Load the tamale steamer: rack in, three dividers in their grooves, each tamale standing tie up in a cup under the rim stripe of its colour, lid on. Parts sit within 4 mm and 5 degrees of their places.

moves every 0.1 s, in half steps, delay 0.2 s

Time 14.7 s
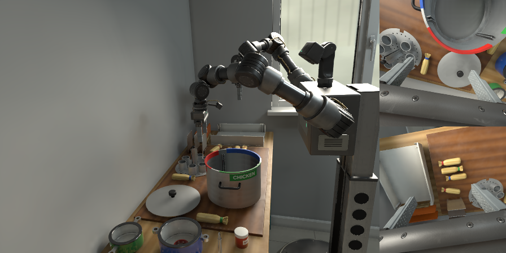C518 R567586642500600500478500402110e624513670 L505606537500600500478500402110e554529496

hold
R500494500 L500496500
R500484500e500484500 L500484500e500484500
R500468500e500466500 L502468499e499466498
R502454499e500454500 L502452499e500454500
R502444499e502452496 L502444499e504452502
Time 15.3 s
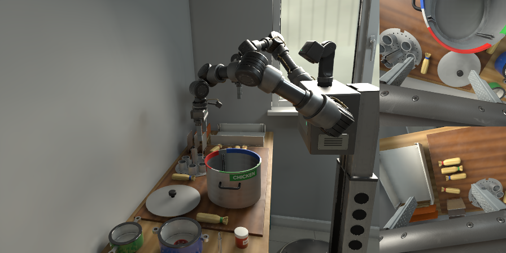C518 R567584642500600500478500402110e625511670 L505604537500600500478500402110e554528497

R502446499e502454496 L500446500e505452504
R500456500e499458498 L500456500e501458502
R500460500e500458500 L498458501e500458500
R500460500e500458500 L498460501e499458498
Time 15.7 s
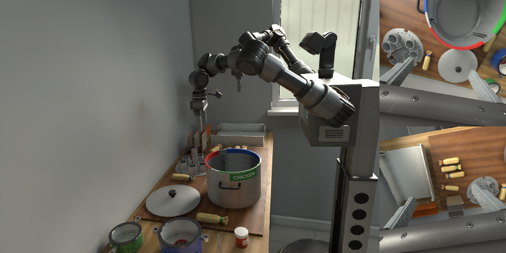C518 R567573642500600500478500402110e625501669 L505593537500600500478500402110e554518497

R500460500e498458501 L500460500e499458498
R500460500e498460501 L502460499e499460498
R500466500e498462504 L502466499e496462498
R500480500e497474506 L500482500e495474496
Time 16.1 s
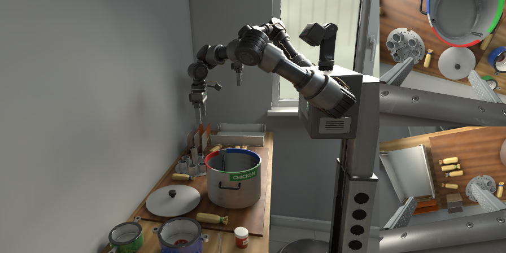C518 R567563642500600500478500402110e625490669 L505583537500600500478500402110e554507497

hold
hold
R500500500
hold
